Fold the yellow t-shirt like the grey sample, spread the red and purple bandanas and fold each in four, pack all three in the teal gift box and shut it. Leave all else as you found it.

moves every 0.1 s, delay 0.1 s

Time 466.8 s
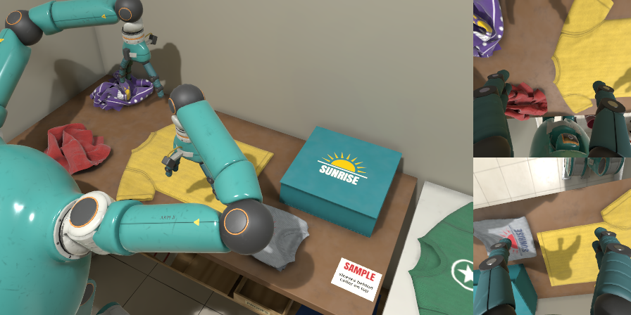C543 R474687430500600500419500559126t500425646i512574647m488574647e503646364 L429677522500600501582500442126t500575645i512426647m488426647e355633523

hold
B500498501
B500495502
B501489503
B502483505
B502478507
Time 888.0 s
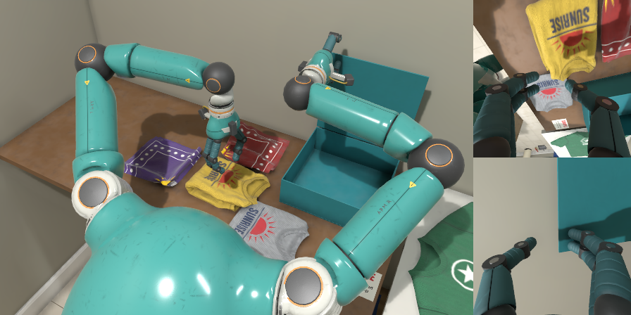C543 R561633491548506588497600494050t500466645i512533647m488533647e589634390 L493687449507599492574500567040t500529645i512472647m488472646e416630472

R504499506
R505499507502500499500
R505499508
R505499508501500499500
R505499508502500499500
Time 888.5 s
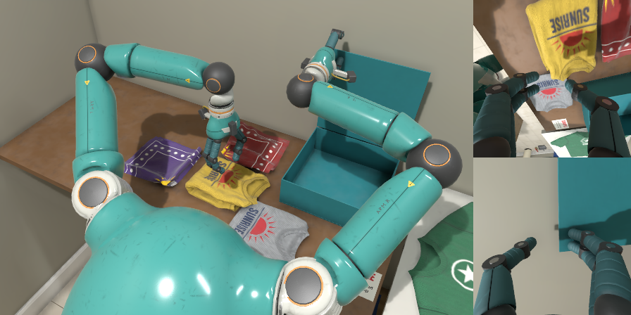C543 R564632495548504588498600497050t500466645i512533647m488533647e588635392 L493687449507599492574500567040t500529645i512472647m488472646e416630472

R505499508
R505499508502500500500
R504499507502500499500
R503500506
R503500506
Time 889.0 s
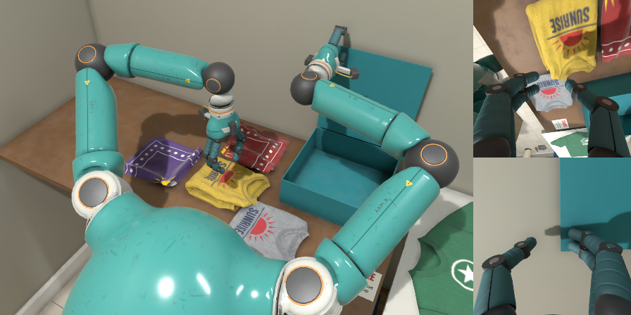C543 R566632499548500588500600500050t500466645i512533647m488533647e588637393 L493687449507599492574500567040t500529645i512472647m488472646e416630472

R503501505
R503501505e499499500
R502500504e499499500
R501500503e499499500
R501500502
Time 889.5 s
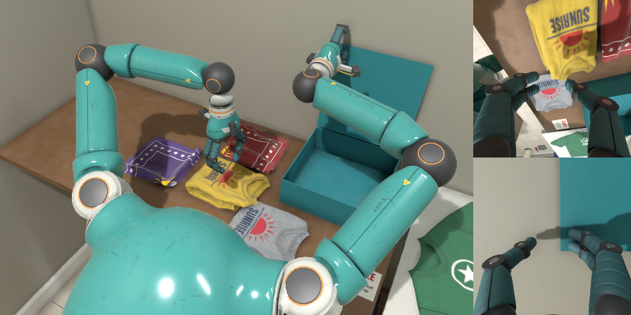C543 R567632502548500588500600500050t500466645i512533647m488533647e587637394 L493687449507599492574500567040t500529645i512472647m488472646e416631472

hold
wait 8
R499500498
R498500497
R498500497
R498500497
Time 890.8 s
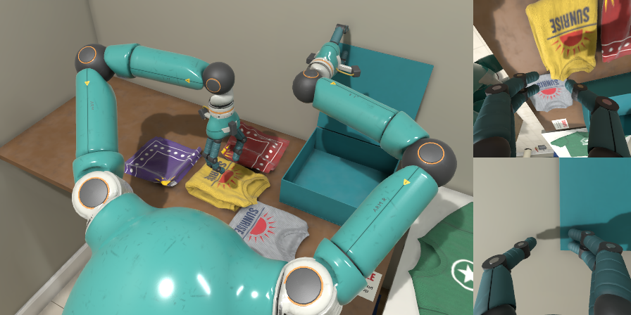C543 R567632501548500588500600500050t500466645i512533647m488533647e587637394 L493687449507599492574500567040t500529645i512472647m488472646e416631472

R498500497
R498500496
R499500496
R499500497
R498500497
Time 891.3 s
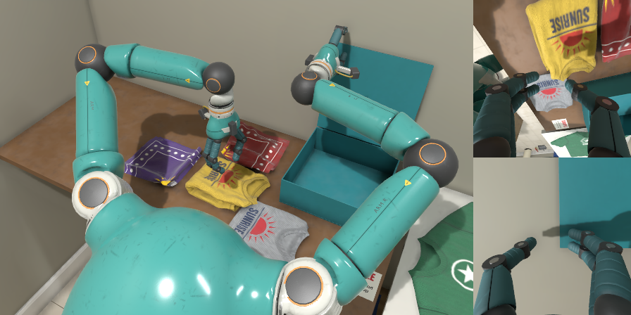C543 R566632499548500588500600500050t500466645i512533647m488533647e588637393 L493687449507599492574500567040t500529645i512472647m488472646e416631472

R498500497
R498500498
R499500499
hold
hold
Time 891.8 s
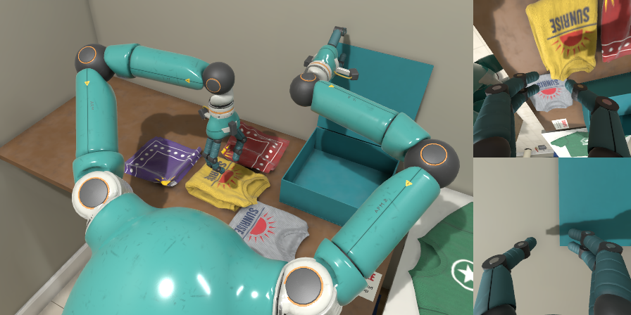C543 R566632498548500588500600500050t500466645i512533647m488533647e588636393 L493687449507599492574500567040t500529645i512472647m488472646e416631472

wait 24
R496502493498499502500t500501500i500499500m500498500 L499500504500502500500t500501500i500499500m500499500
R492503485495499505500t500505499i500496499m500495499 L498500507500505500500
R490503482493500506500t500501500i500499500m500498500 L497501509499506499500
R490504482493500505500t500506499i500495499m500495499 L497501510499506499500
R489506482493500505500t500501500i500498500m500499500 L498501511500507499500
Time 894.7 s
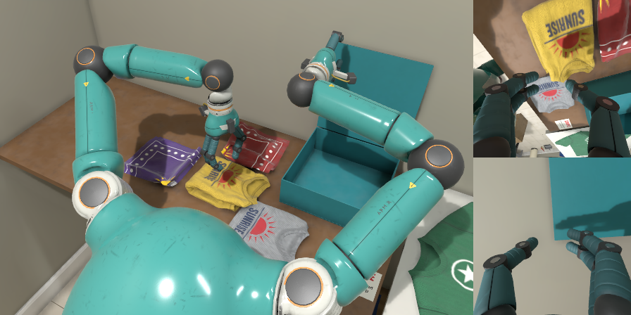C543 R562634492547510588493599492045t500469645i512531646m488530647e589635391 L492688453507599491579500561042t500530645i512471647m488471646e415632472

R490507481492500506500t500503500i500497500m500497500 L498501511500508499500
R490507481492500507500t500499501i500500501m500501500 L497501511499508499500
R489507481492500507500 L496501511499508499500
R488508481492500506500m500501500 L497502512499509500500
R488509480491500507500e498492495 L497502513500510500500
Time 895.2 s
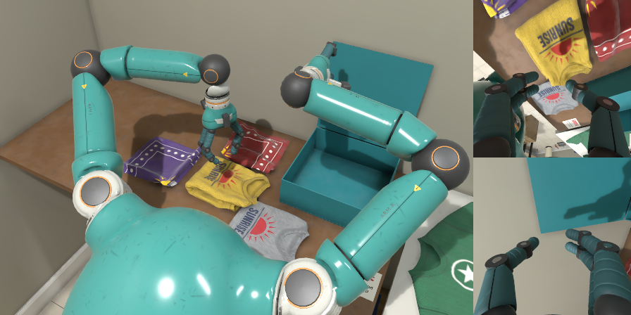C543 R556638481544528585482596478042t500470645i512529647m488529646e589632388 L491688459507599489587499549042t500530645i512471647m488471646e412635473

R488510480491500507500 L497502513500510499500
R488510480491500507500 L496502512499510499500
R487511480491502509500 L496503513499510499500
R486512480492503511500 L497503513499511499500
R484514481492505512500 L497503512499512499500
